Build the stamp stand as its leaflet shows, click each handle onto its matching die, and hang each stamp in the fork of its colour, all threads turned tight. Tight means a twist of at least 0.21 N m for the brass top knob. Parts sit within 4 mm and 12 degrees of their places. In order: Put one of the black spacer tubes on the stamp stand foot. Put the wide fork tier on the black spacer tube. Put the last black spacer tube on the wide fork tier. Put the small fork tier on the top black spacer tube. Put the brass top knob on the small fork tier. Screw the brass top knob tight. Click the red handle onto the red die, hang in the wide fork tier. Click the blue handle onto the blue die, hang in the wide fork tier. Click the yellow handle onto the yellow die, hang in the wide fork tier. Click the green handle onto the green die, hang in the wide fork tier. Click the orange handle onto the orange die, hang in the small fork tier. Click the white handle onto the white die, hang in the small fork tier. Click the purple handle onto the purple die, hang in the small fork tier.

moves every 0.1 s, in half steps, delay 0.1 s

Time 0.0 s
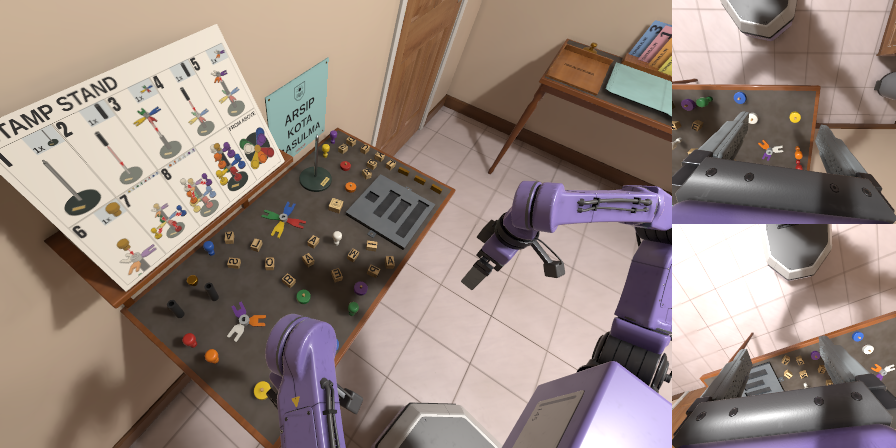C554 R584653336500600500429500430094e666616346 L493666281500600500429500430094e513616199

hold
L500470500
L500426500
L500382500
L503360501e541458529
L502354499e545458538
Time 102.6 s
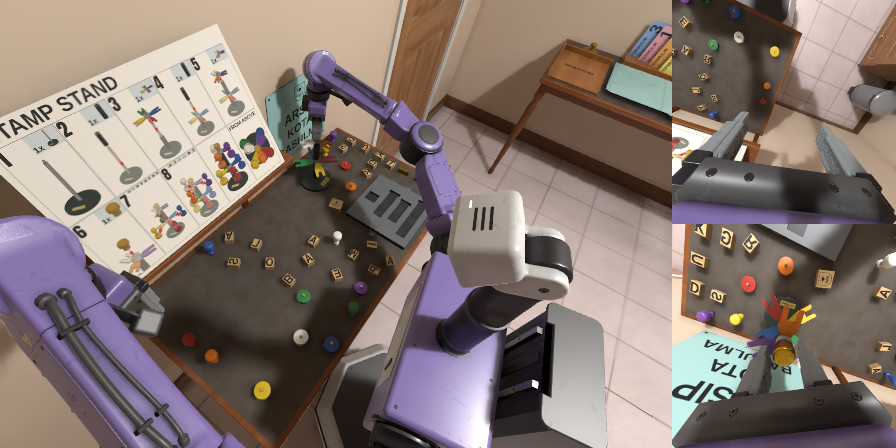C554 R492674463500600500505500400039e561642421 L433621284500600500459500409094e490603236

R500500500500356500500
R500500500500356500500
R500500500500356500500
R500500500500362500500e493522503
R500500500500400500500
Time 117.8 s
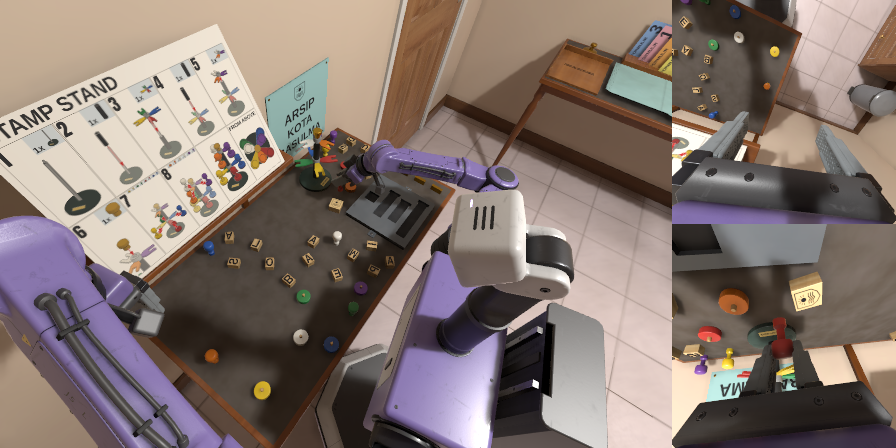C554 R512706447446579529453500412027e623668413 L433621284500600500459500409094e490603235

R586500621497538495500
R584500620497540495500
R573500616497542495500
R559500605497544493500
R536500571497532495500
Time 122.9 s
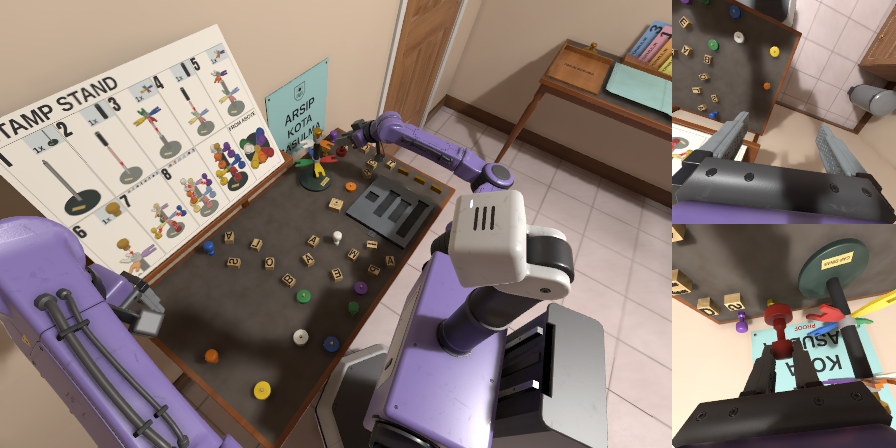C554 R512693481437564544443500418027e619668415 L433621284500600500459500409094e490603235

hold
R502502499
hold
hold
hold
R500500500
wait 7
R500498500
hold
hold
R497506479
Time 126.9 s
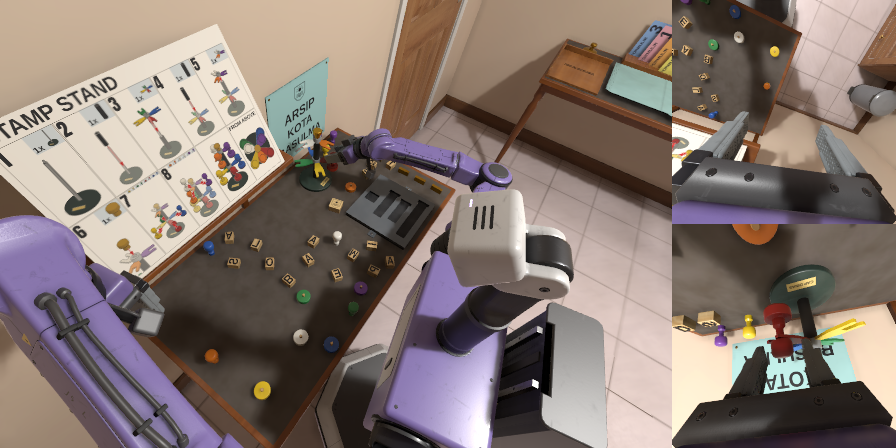C554 R506698467437564544443500418049e619668416 L433621284500600500459500409094e490603235

R476470398497492499500
R439490387497490499500
R419504386497492499500
R411512387498492501500
R410514390498492501500
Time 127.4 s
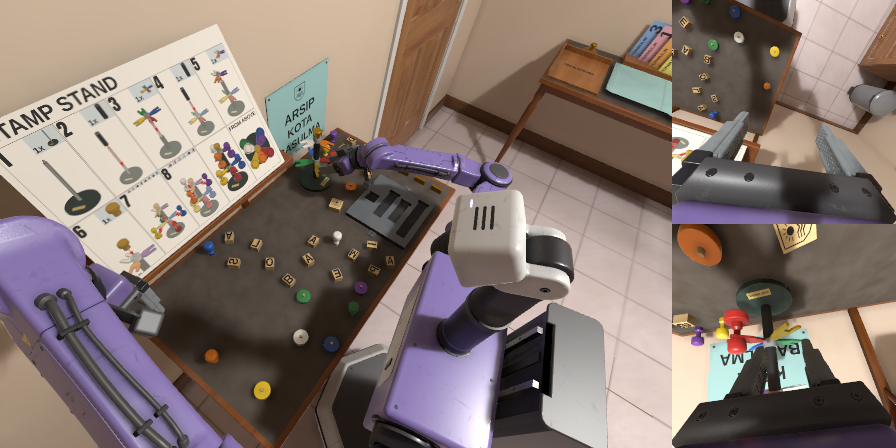C554 R498694447435565540447499415049e618668416 L433621284500600500459500409094e490603235

R408516391498492501500
R404518393498492501500
R404520395498492501500
R402522396498490501500e382484532
R403522398498490501500
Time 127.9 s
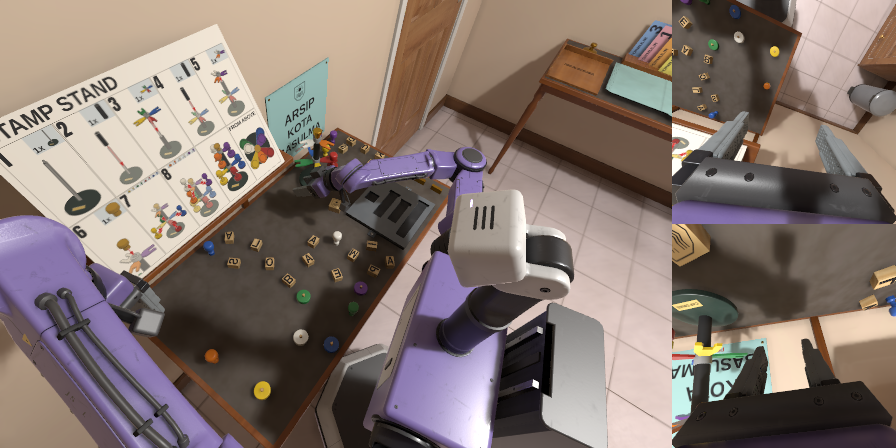C554 R479698425433565536452498412049e600663424 L433621284500600500459500409094e490603235

R401522399498490501500
R399524400497488499500
R396526403499488498500
R393530407499484498500
R392532412498482496500e376502477
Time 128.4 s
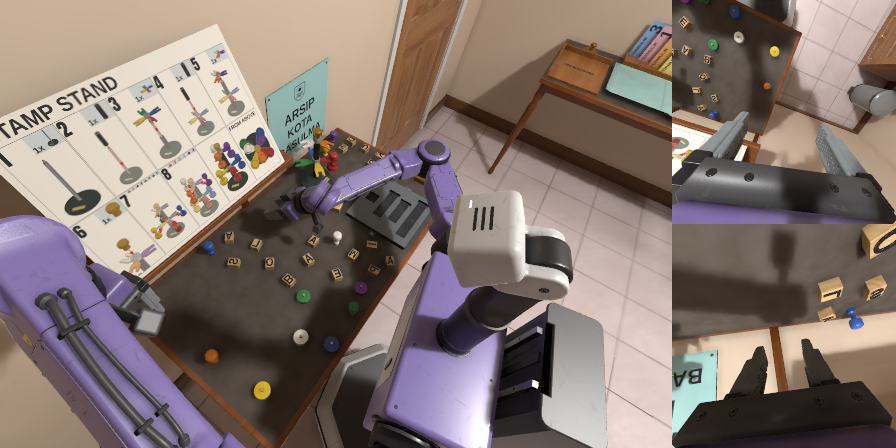C554 R459703405431566530458497409049e574660427 L433621284500600500459500409094e490603236

R388534418497478495500e378508467
R386534424498476492500
R384520425498472487500
R385506426500468482500
R395494433499466479500e394490435
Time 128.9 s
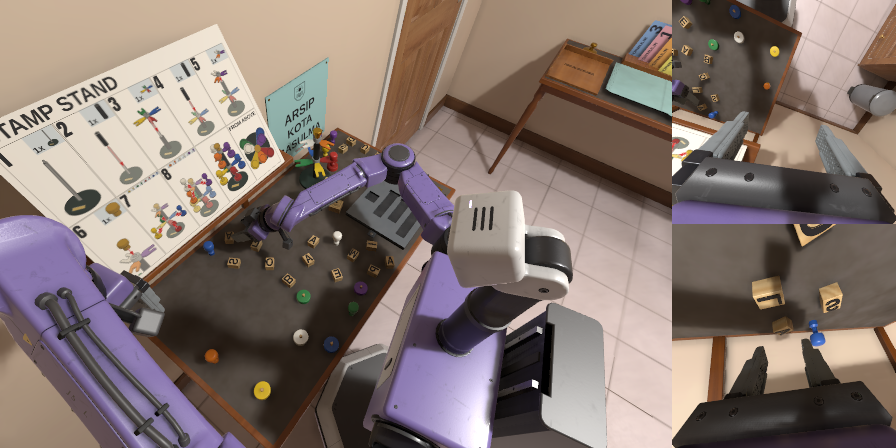C554 R436709389431570518473498404049e549661420 L433621284500600500459500409094e490603236

R411490443500466476500e413494439
R442490461499476483500
hold
hold
R498498501500498500500
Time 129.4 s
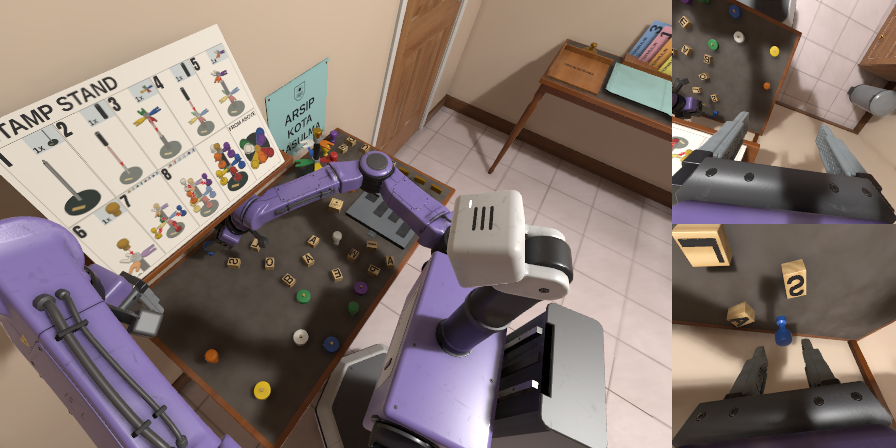C554 R422708380439579507490500401049e532659410 L432621284500600500459500409094e490603235

hold
hold
hold
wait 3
R496506502502500513500
R489514501501500526500
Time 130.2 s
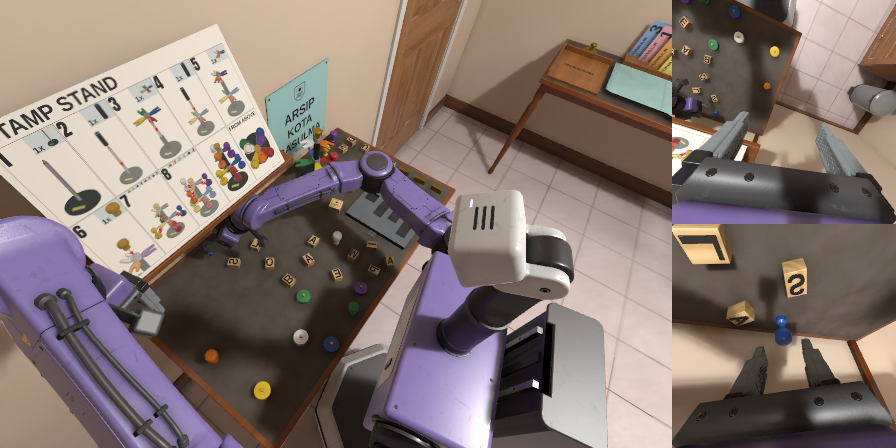C554 R421708380438579506490500400049e532659410 L433621284500600500459500409094e490603235

R479528503502500532500
R470536503502500532500
R463538502502498523500
R463534502
R473522500
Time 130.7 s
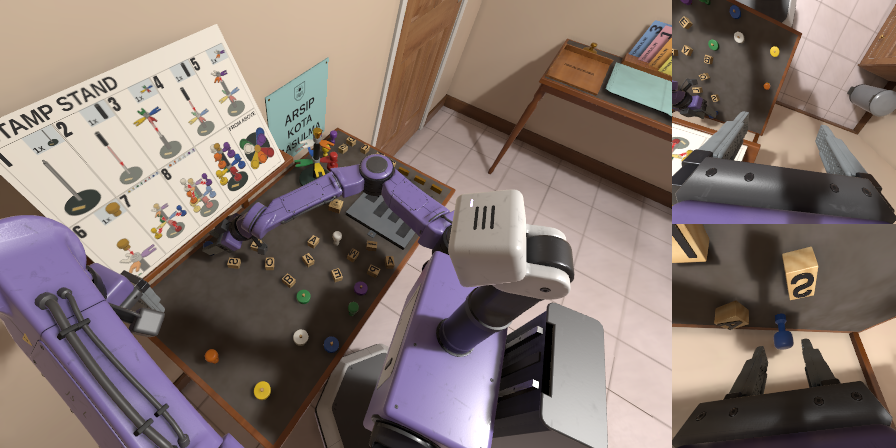C554 R417713381425566507490500400049e534664411 L433621284500600500459500409094e490603235

R487512500
hold
R500500500
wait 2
R500500500500500500460
R500500500500500500460
R500500500500500500460
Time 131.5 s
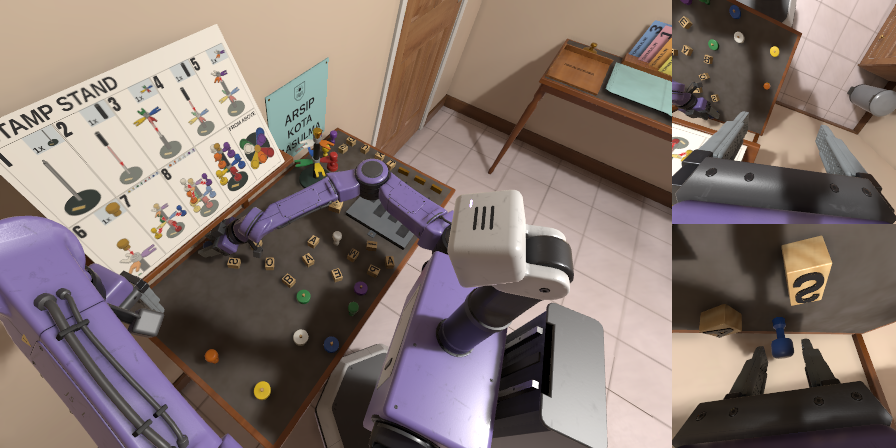C554 R414716381424564507491500400049e532666409 L433621284500600500459500409094e490603235

hold
hold
hold
R500498500500500500472
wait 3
R505470496500494500500e509490509
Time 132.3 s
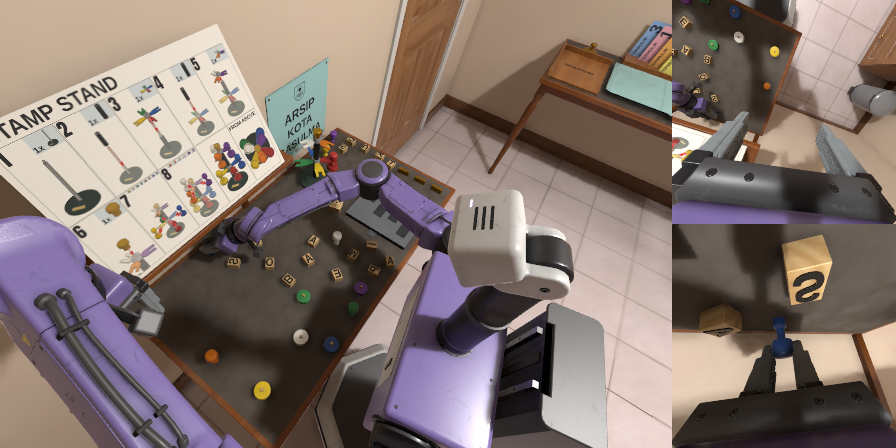C554 R414716381424564507491500400027e532666409 L433621284500600500459500409094e490603235

R512444488499486498500e518480514
R537438467500468496500e535474527
R565454447500450491500e545476534
R589476426500436491500e557488541
R604490415501428488500e558496539
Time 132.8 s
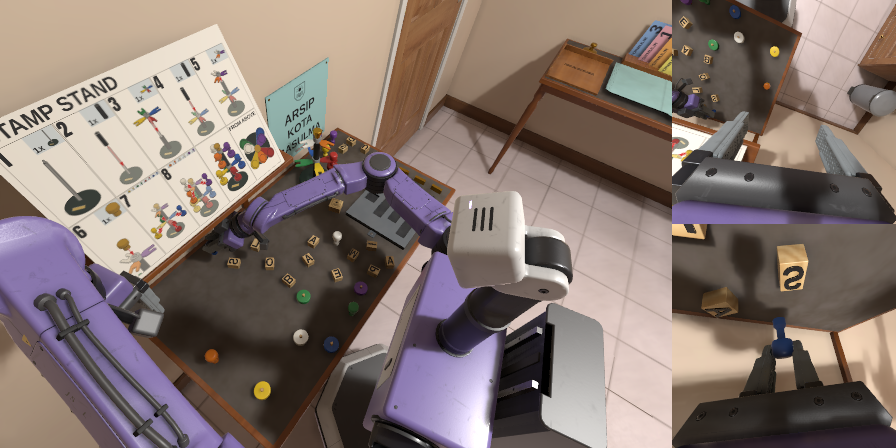C554 R420707375426567494509501400027e536662413 L433621284500600500459500409094e490603236

R612498409501426488500e553502532
R616500409504426489500e549504528
R619502410504426489500e542510522
R620502412505426491500e535512517
R619504415506426490500e526512512
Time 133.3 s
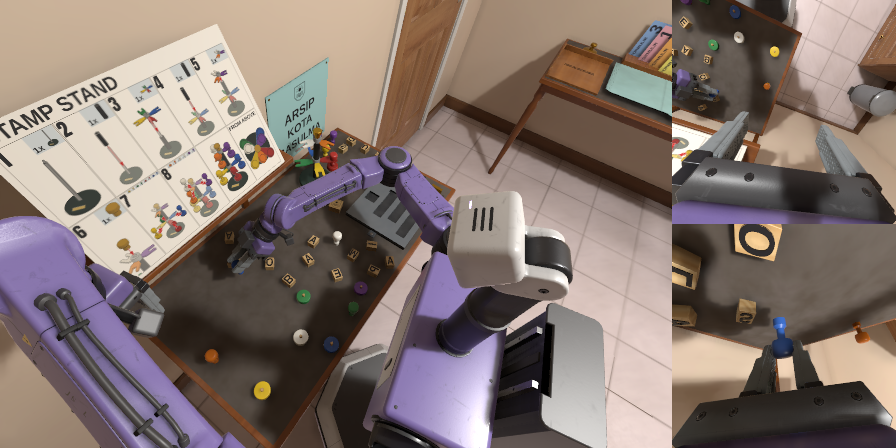C554 R442707358442572462556500417027e546662419 L433621284500600500459500409094e490603236

R620504416507426492500e518510509
R620502416509426491500e507508505
R620500418510426493500e501506502
R621498420510426493500e496504500
R621496420511426495500e488498494
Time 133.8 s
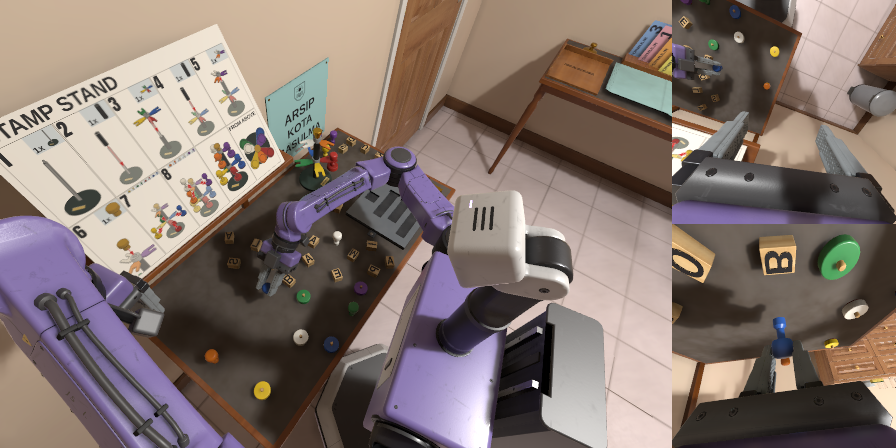C554 R466707341470577444589501454027e550664421 L433621284500600500459500409094e490603236

R620494423511428495500e479494488
R619492423510428497500e473492486
R612494429510432497500e468492484
R601496438508438498500e466490481
R571498457506456499500e473492484
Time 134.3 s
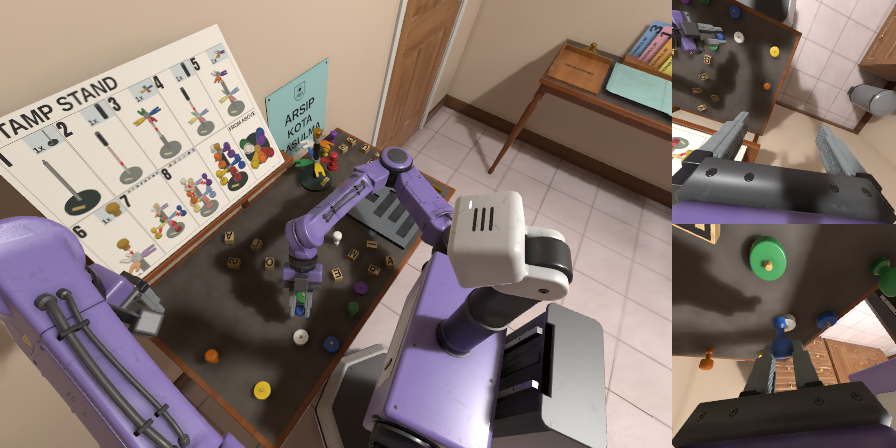C554 R489705326500582442600501502027e547663420 L433621284500600500459500409094e490603236

Re485498492
R514500493502490499500
hold
hold
hold
hold
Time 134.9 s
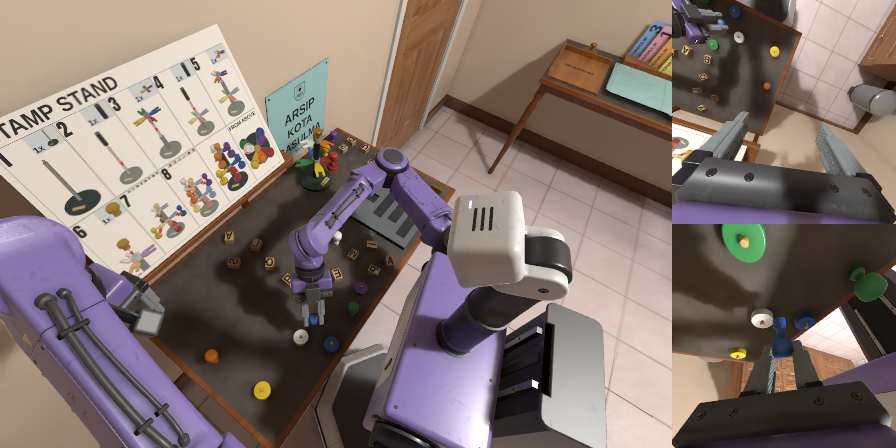C554 R496705322509583445599500517027e543662418 L433621284500600500459500409094e490603236

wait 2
R522498481488500497500
R543498464473500495500
R563498450462500494500
R565500451459500493500e542558518
R555510458466500494500
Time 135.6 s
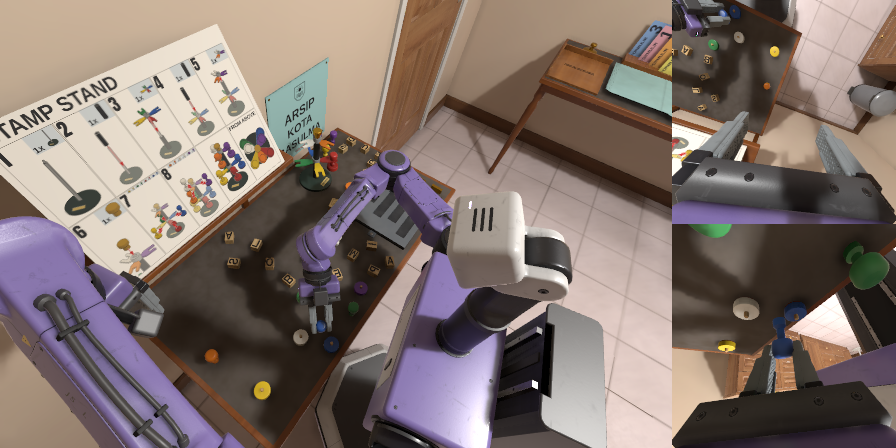C554 R503705316511575434599500517027e546665419 L433621284500600500459500409094e490603236

R539522470476500496500
R523530483486500498500
R510530493
R505522497
hold
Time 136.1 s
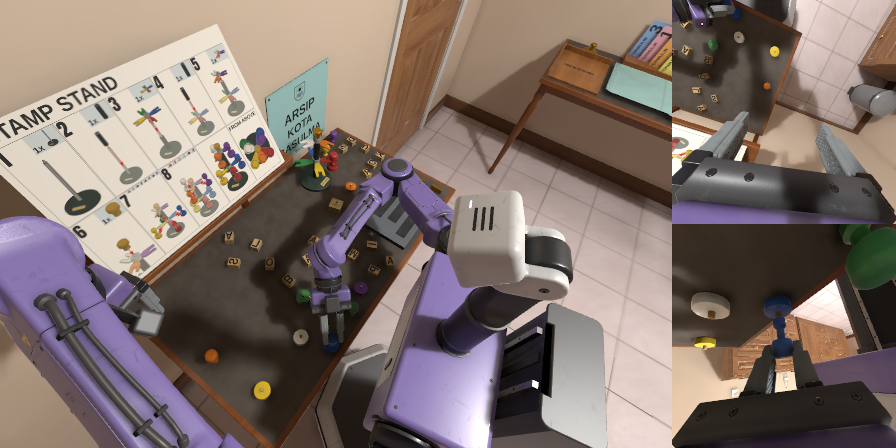C554 R509710312513564424599500517027e552674421 L433621284500600500459500409094e490603236

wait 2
R500500500
hold
R500502500
R500506500
R500510500
R500514500
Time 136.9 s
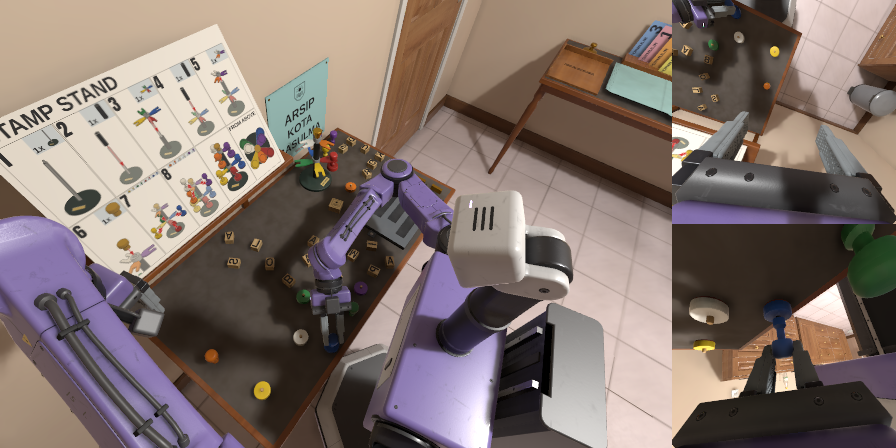C554 R509711312513564424599500517027e552675421 L433621284500600500459500409094e490603236

R500514500
R500516500
R500518500
hold
hold
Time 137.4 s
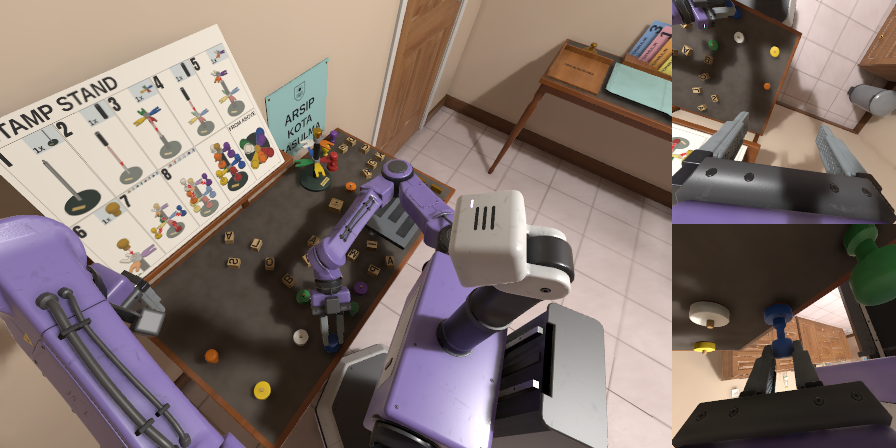C554 R509712312513564424599500517027e552675421 L433621284500600500459500409094e490603235

hold
R499516498504500498500
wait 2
R500480500504502498500
R499446507504504498500e503472505
R500420538504512498500e538462519
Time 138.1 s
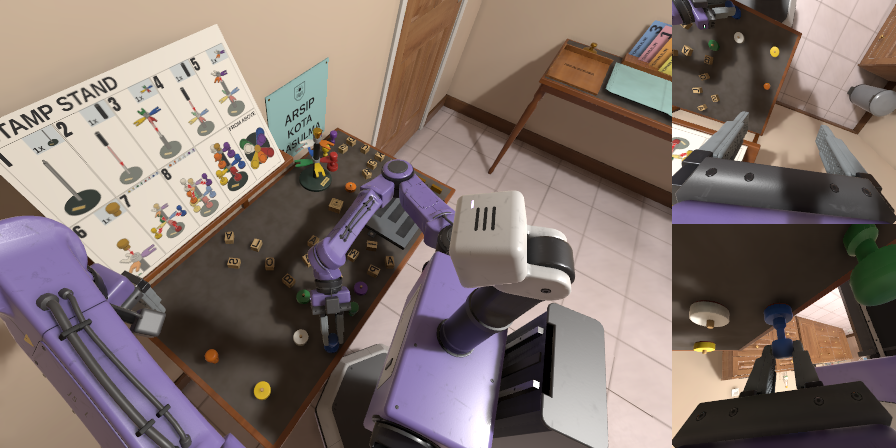C554 R509712312513564424599500517027e552675421 L433621284500600500459500409094e490603236

R504414573502518499500
R507430607501524497500
R508444625501524497500
R507456632501522497500
R508462633501520497500
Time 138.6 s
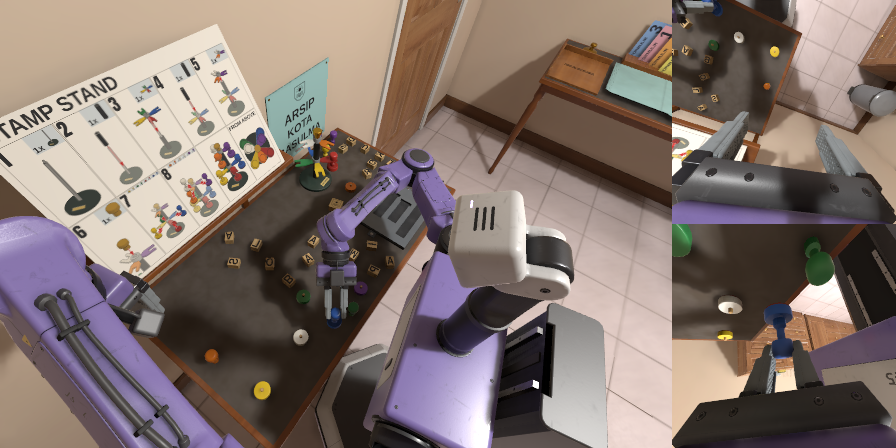C554 R510698326504565424600499504027e567667426 L433621284500600500459500409094e490603235

R507466636501520497500
R508466638501520497500
R509468640501520497500
R509470640503520496500
R507472641503522496500
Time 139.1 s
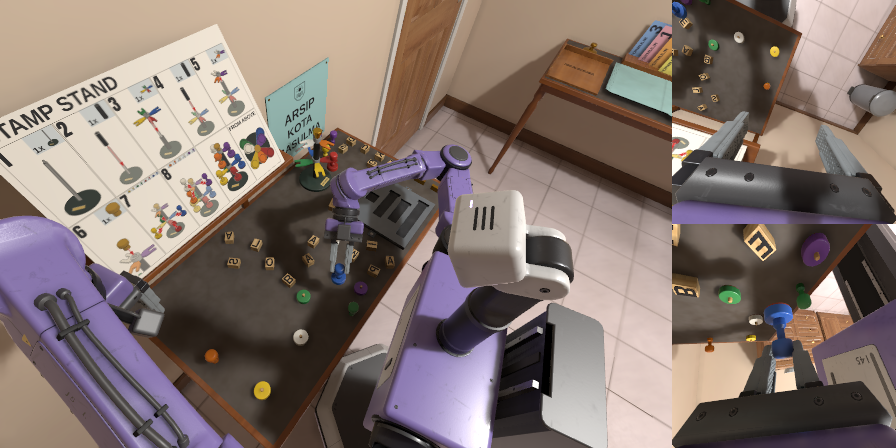C554 R511690353494566425599497489027e592663426 L433621284500600500459500409094e490603235

R507472641504522498500
R507472641502524499500
R507472641502524499500
R505472641502526499500
R504472642502528499500
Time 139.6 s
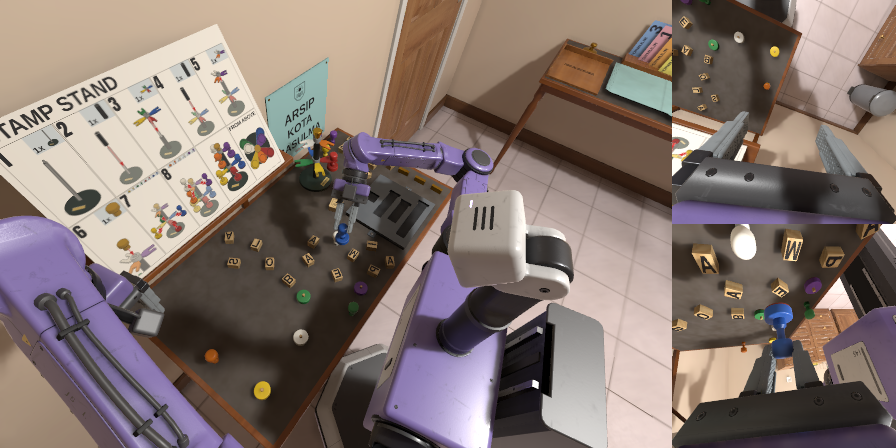C554 R513684381483567428596497474027e605662423 L433621284500600500459500409094e490603235

R504474642502530499500
R504474642503530501500
R505474644503532501500
R505474644503532501500
R503476645503534501500
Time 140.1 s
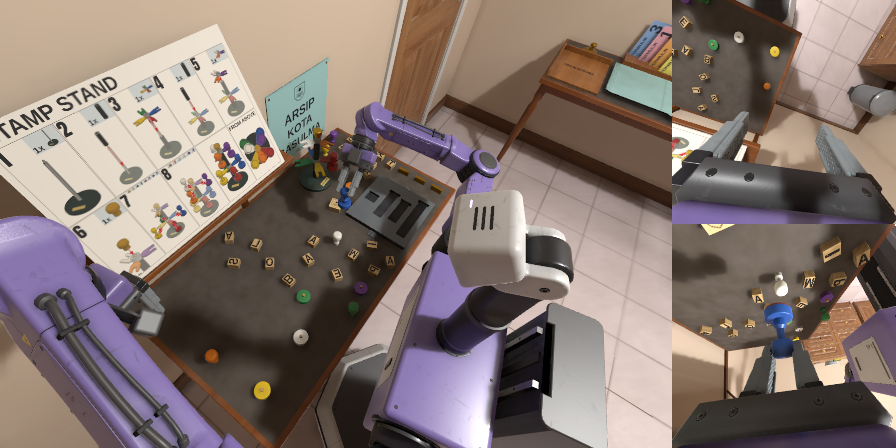C554 R514679410469568433589497455027e608662422 L433621284500600500459500409094e490603235

R500478644503536501500
R498480645503536501500
R496484646503538501500
R495490648502538504500
R491496648502540504500
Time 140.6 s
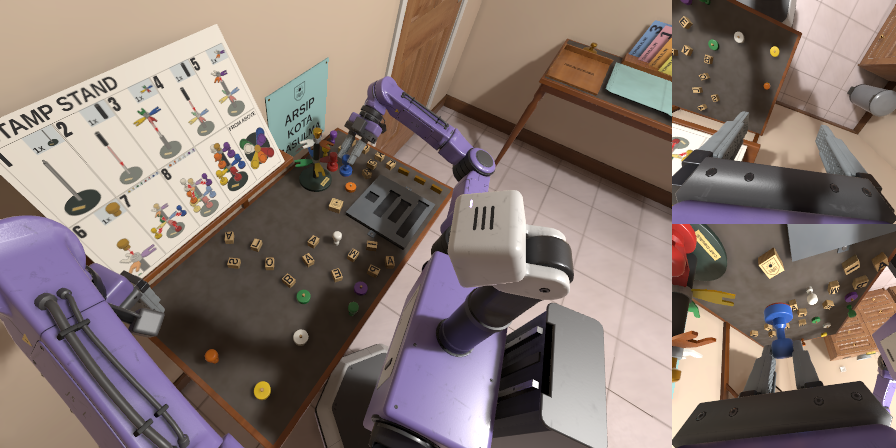C554 R514674438454568443576498435027e604662423 L433621284500600500459500409094e490603235

R487508648502542504500e448498516
R480518645502542504500e439502516 Le501504506
R471538638500544504500
R460554630500544504500
R447572616500544504500
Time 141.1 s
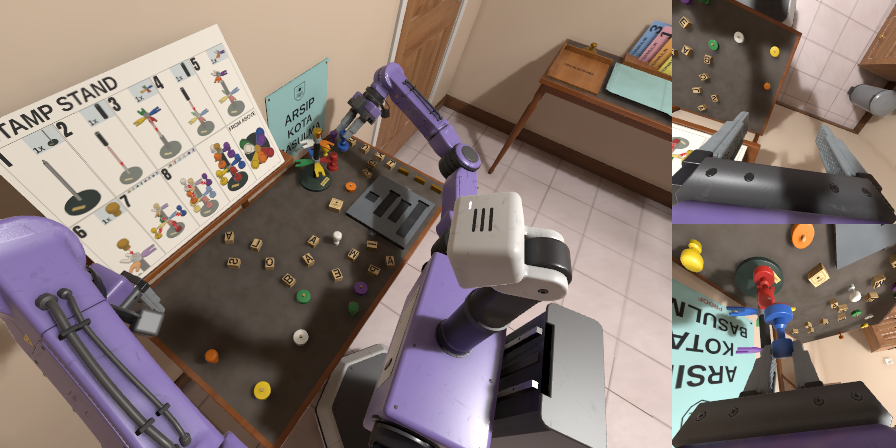C554 R511675467438567458556500417027e594661426 L433621284500600500459500409094e490604236

R435580600499544503500
R423580570499540503500
R422572542501534502500
R442550519501522502500
R469526508
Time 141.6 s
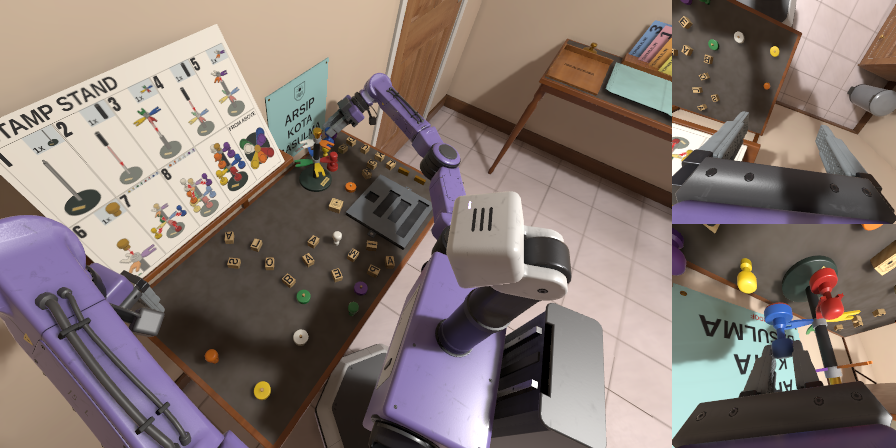C554 R498690485428565476531499405027e581664427 L433621284500600500459500409094e491603236

R488510503
hold
hold
hold
hold
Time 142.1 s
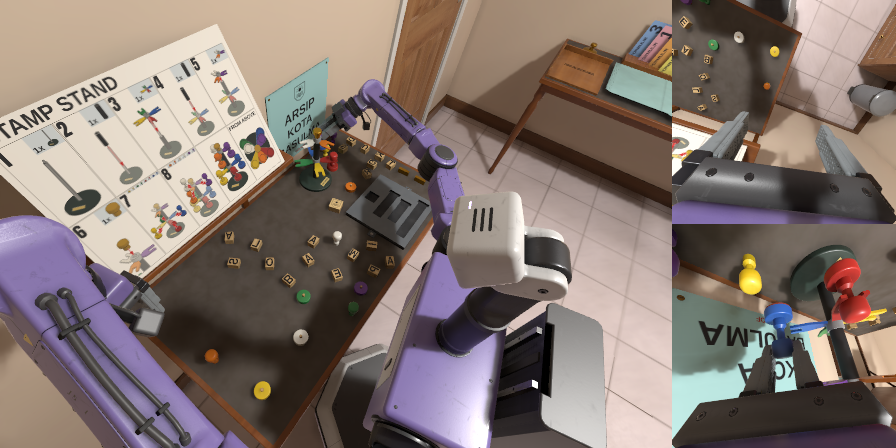C554 R494693486426564480526500404027e580664427 L433621284500600500459500409094e490603236

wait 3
R480510492
R461522483
R448530474
R450530469502502499500e497514499
R469520464e520512499
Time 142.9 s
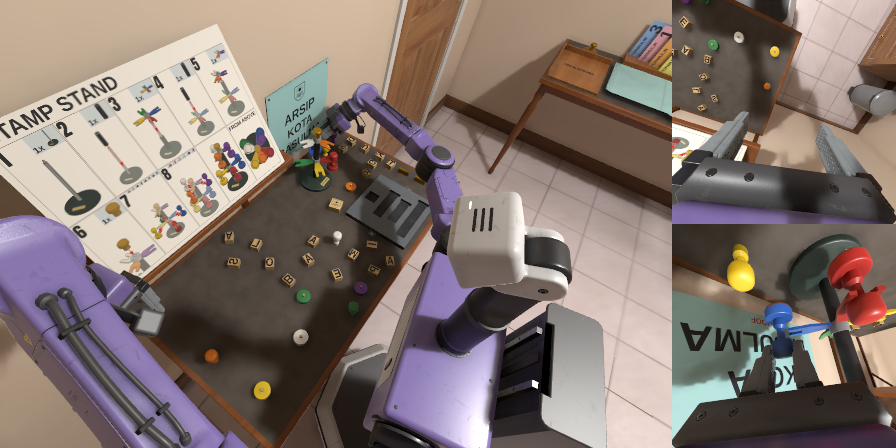C554 R488697484426564479526500404027e578665427 L433621284500600500459500409094e490603236

R490510460
R504506467
R507506477
R503506488
hold
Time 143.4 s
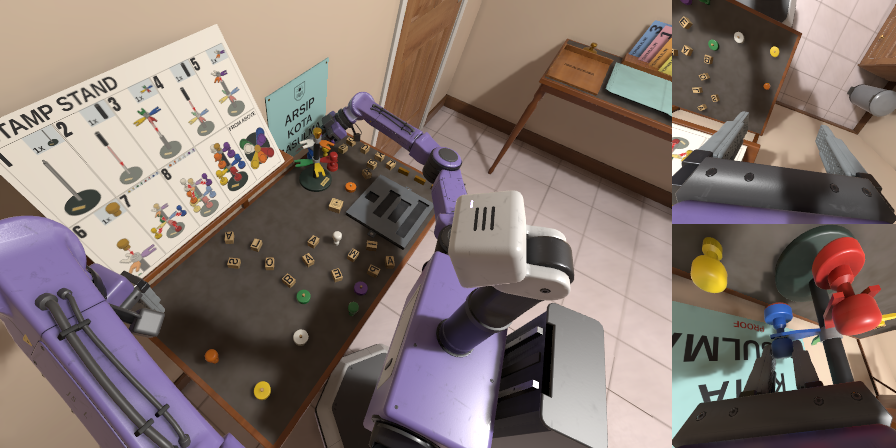C554 R486699477426565481525500403027e584667427 L433621284500600500459500409094e490603236

hold
hold
hold
R500500500500500500516
hold
hold
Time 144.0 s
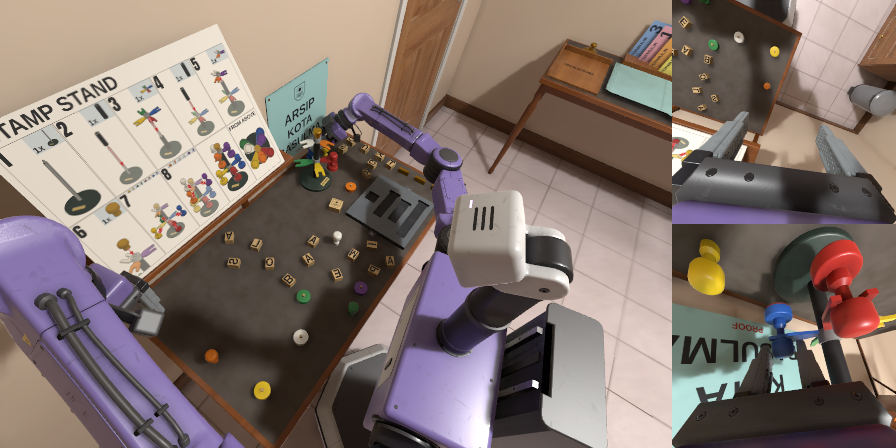C554 R486699477426565481526500403043e585667427 L433621284500600500459500409094e490603236

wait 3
R523480507500500500506
R548458513
R574436520
R585424521
R584426522
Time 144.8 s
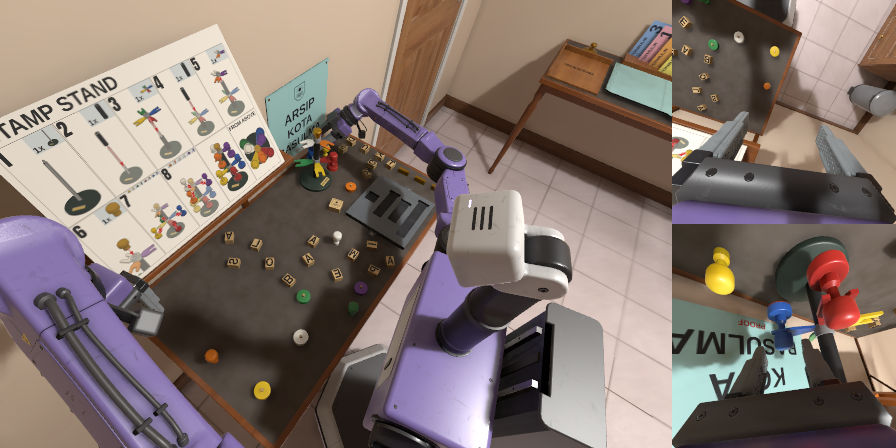C554 R492695479426565481525500403049e588665427 L433621284500600500459500409094e490603236

R573434518
R551456513
hold
hold
hold
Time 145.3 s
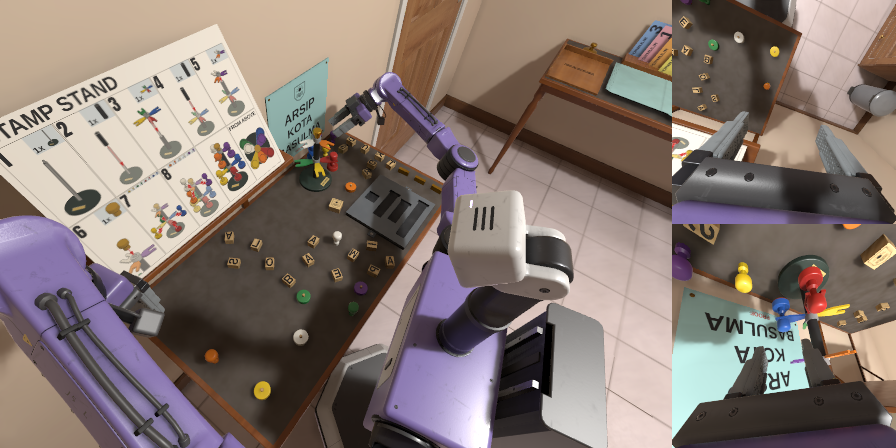C554 R505683482426565481525500403049e594663426 L433621284500600500459500409094e490603236

hold
hold
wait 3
B496500500
B484500500
B468500500
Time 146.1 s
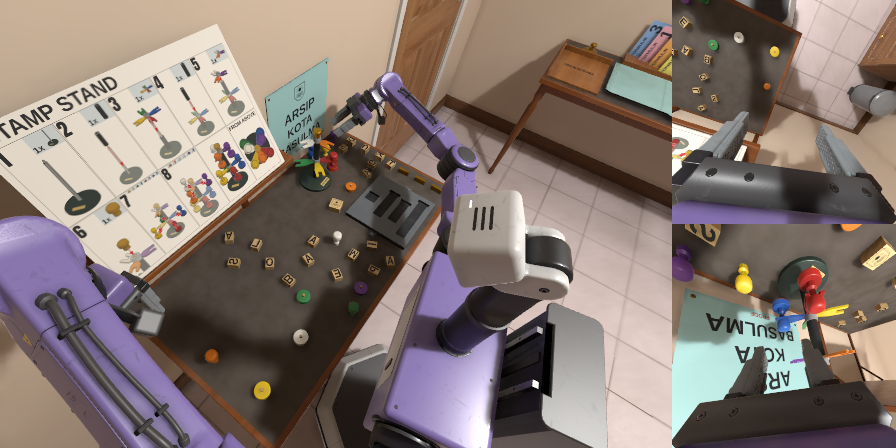C554 R506683482426565481526500403049e594663426 L433621284500600500459500409094e491603235

B453500500
B446500500
B447500500
B456500500
B471500500
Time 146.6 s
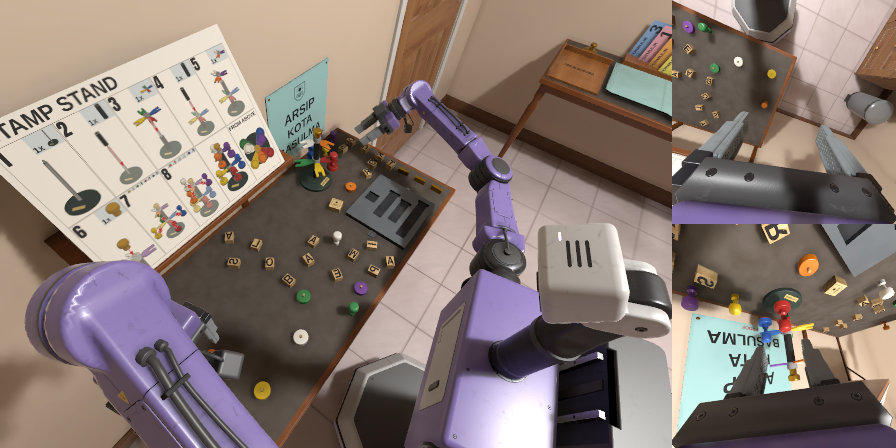C554 R529682472426564481525500403049e615663417 L457620273500600500459500409094e511603226

B488500501
hold
hold
hold
hold
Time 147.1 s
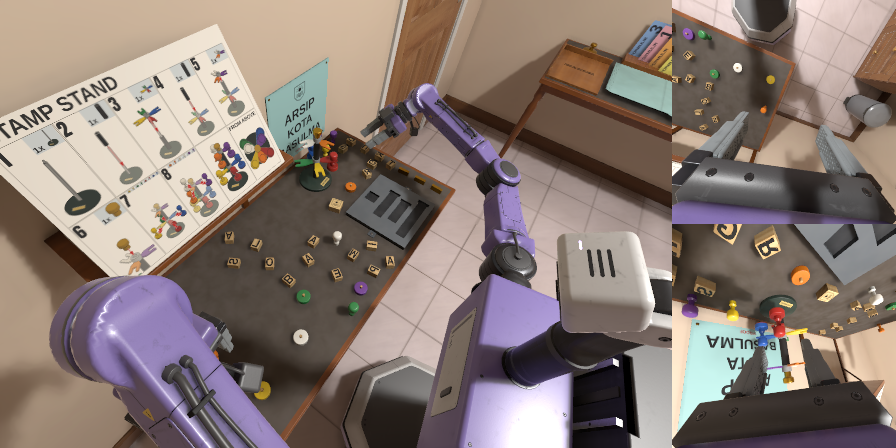C554 R532683470426565480526500403049e621663414 L459621272500600500459500409094e518603223

hold
hold
hold
hold
hold
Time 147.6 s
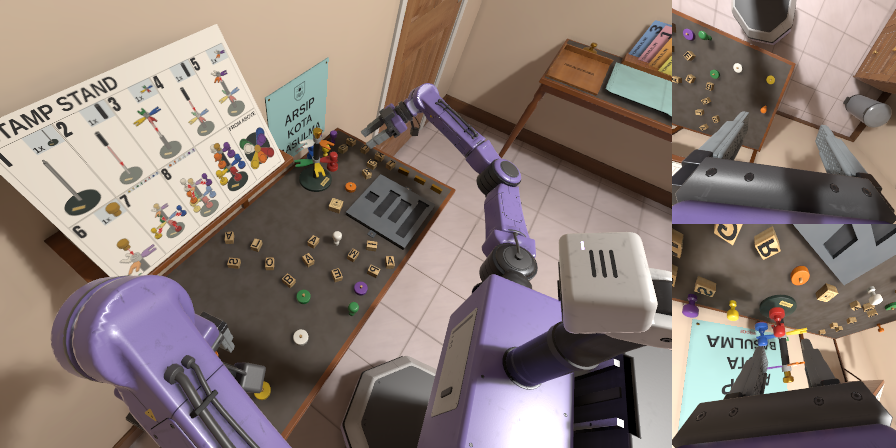C554 R532683470426565481526500403049e621663414 L460621272500600500459500409094e518603223

hold
hold
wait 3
R483516515501520497500
R463534529501542493500
R444552545500558491500
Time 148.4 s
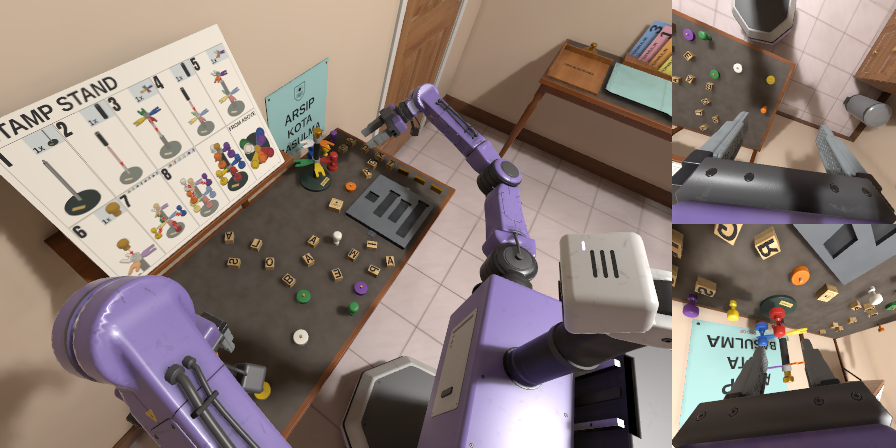C554 R532683470426565482524500403049e621663414 L460621272500600500459500409094e518603223

R436558551500564491500
R431564555500566491500
R430564553500568491500
R431566555500568491500
R432564552497566490500
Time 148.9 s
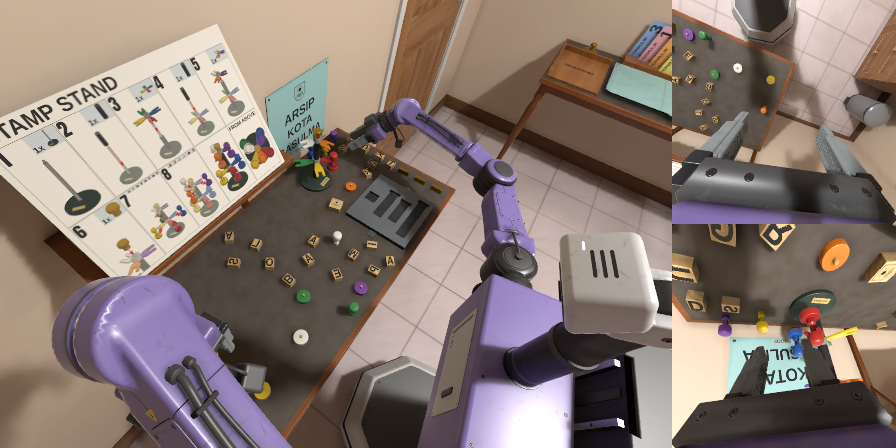C554 R520695480430570512482499402049e618664414 L460621272500600500459500409094e518603223

R434560552498562492500
R440554546499554494500
R458536533500538496500
hold
hold
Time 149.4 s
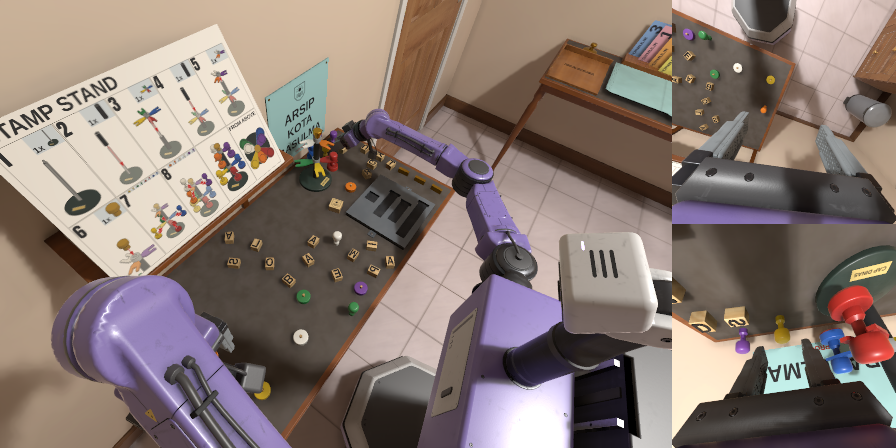C554 R507707490444574537445500416049e602665415 L460621272500600500459500409094e518603223

R499500503
hold
hold
hold
hold
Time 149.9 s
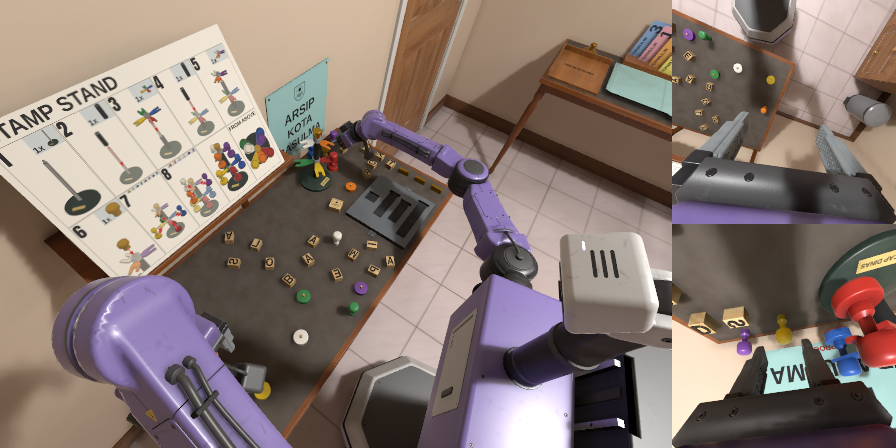C554 R506707491445574539442500419049e600665415 L460621272500600500459500409094e518603223

hold
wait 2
R480522514
R460540528
R452552534
R457550530
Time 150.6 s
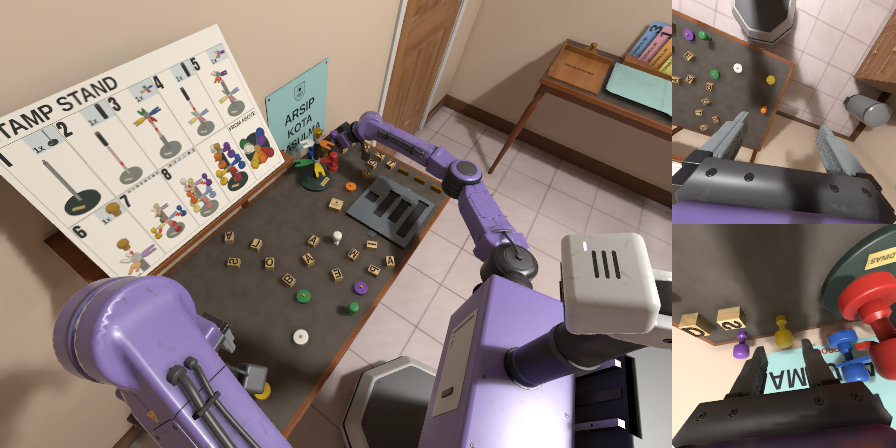C554 R503711493445574539442500418049e595666414 L460621271500600500459500409094e518603223

R474534519
hold
R497504504
hold
hold
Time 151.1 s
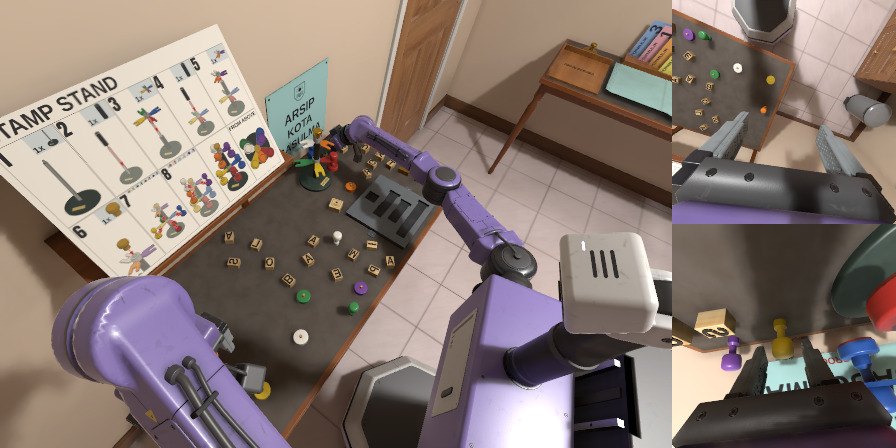C554 R498716497445574539442500418049e582669410 L460621272500600500459500409094e518603223

hold
R500500500500500500460
R500498500500500500460
R500498500500500500466
hold
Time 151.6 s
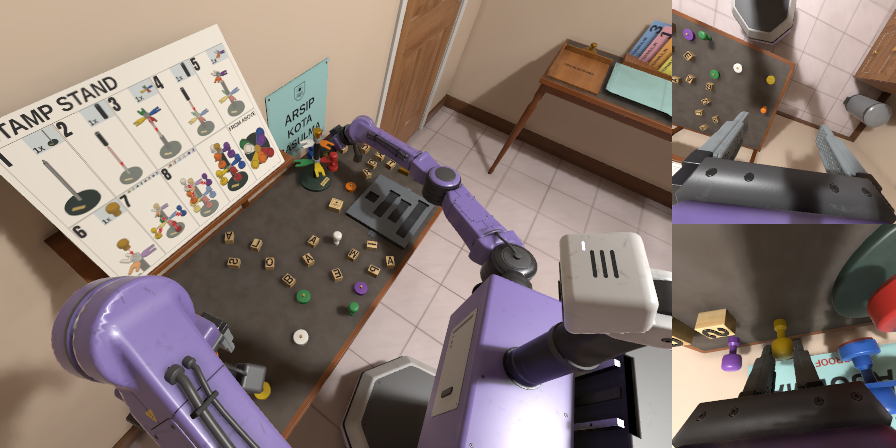C554 R498716497445574539442500418027e581669410 L460621272500600500459500409094e518603223

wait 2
R505466493499494498500
R515432484499488498500e541480516
R535408461498478496500
R558408435497468493500
R574416414498462492500
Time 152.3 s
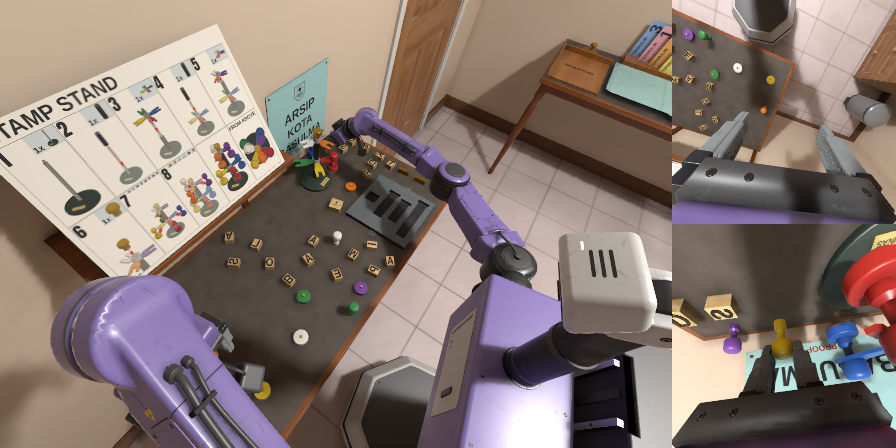C554 R501707493444575535448501415027e587667412 L460621272500600500459500409094e518603223

R581428399497460490500
R569440385497462490500
R554452372497462490500
R530464359496464491500
R514474354497466493500
